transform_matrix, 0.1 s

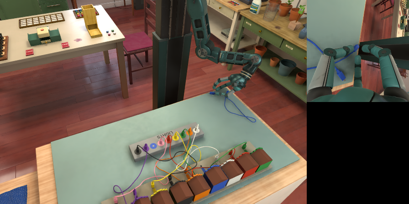R 313 77 896, -44 -63 -64, -89 23 39, 25, tips 0 -21 152, 18 10 152, -18 10 152. Base. Camera 1037 -615 1708, -66 28 -70, 39 92 0
matrix: 0.093 -0.892 -0.442 0.313 -0.742 0.233 -0.628 0.077 0.664 0.387 -0.640 0.896; gripper: 0.025; thumb: 0.000 -0.021 0.152; index: 0.018 0.010 0.152; middle: -0.018 0.010 0.152
base: 0.000 0.000 0.000

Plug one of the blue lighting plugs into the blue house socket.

matrix: 0.139 -0.880 -0.455 0.306 -0.698 0.238 -0.675 0.067 0.702 0.411 -0.581 0.887; index: 0.019 0.011 0.153
